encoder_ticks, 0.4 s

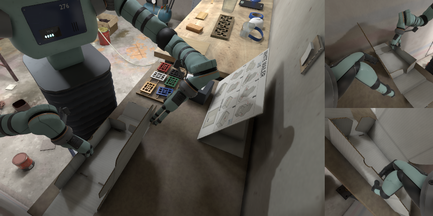R joints 22 31 -27 112 65 -102 45, 419 -151 41, -16 -7 -98, 86 48 -17, 0, tips 15 29 90, 17 40 90, 5 38 53. L joints 61 31 -30 60 131 -112 11, 518 114 181, -51 -16 -85, -40 92 6, 81, tips 13 10 103, 18 -88 104, 3 -90 105. Torso joints 324. Base. Camera 819 -175 665, -47 47 -75, 66 75 6
2298,2396,1742,3327,2784,892,2562,0,15,29,90,17,40,90,5,38,53,2738,2401,1707,2728,3539,771,2176,81,13,10,103,18,-88,104,3,-90,105,324,0,0,2048

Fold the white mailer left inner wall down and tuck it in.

2294,2395,1739,3324,2781,895,2558,0,16,50,76,21,22,74,5,38,53,2714,2419,1709,2806,3513,798,2199,81,13,10,103,18,-89,104,3,-90,105,324,0,0,2048
